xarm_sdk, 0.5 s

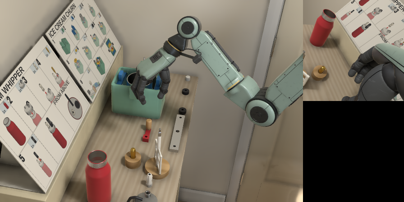R 607 7 217, 1 0 -100, 72 69 0, 43, tips 19 26 149, 31 89 150, 8 85 150, -13 48 80. Camera 185 1074 1068, 29 -74 -60, -92 -40 4
arm.set_servo_cartesian([607.1, 6.7, 216.6, 179.9, 0.4, 133.8])
arm.set_gripper_position(314)
arm.move_thumb(19.5, 25.5, 148.6)
arm.move_index(30.8, 89.5, 150.2)
arm.move_middle(8.2, 84.9, 150.0)
arm.move_ring(-13.5, 48.5, 79.5)

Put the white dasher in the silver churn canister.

arm.set_servo_cartesian([541.3, 102.2, 216.5, 180.2, -0.1, 134.5])
arm.set_gripper_position(193)
arm.move_thumb(20.0, 35.8, 147.2)
arm.move_index(30.3, 77.4, 149.3)
arm.move_middle(8.2, 77.0, 149.0)
arm.move_ring(-13.5, 48.5, 78.6)
